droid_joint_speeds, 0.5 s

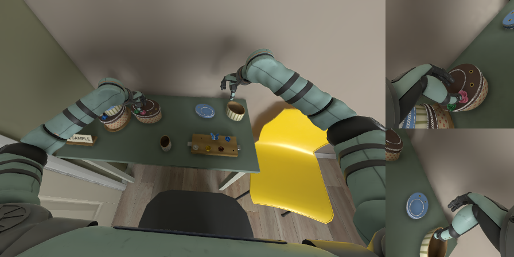R joints 65 44 -46 95 78 -85 55, 581 -114 173, 1 0 -100, 91 43 0, 60, tips 13 3 105, 18 75 105, 3 76 105. L joints 37 58 -30 106 66 -84 66, 537 285 101, 0 0 -100, -100 2 0, 30, tips 15 -19 105, 20 -61 105, 5 -62 105. Torso joints 256. Base. Head 4 51. Camera 126 6 569, 54 4 -84, 7 -100 -1

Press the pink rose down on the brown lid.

[0.01, -0.01, 0.00, -0.03, 0.00, 0.01, -0.02, 0.25, 0.000, 0.000, 0.000, 0.000, 0.000, 0.000, 0.000, 0.000, 0.000, -0.02, -0.03, -0.02, -0.06, -0.06, 0.07, -0.05, 0.63, -0.004, 0.002, -0.001, 0.000, 0.000, 0.000, 0.000, 0.000, 0.000, 0.000, 0.000, 0.000, 0.000, 0.00, 0.00]
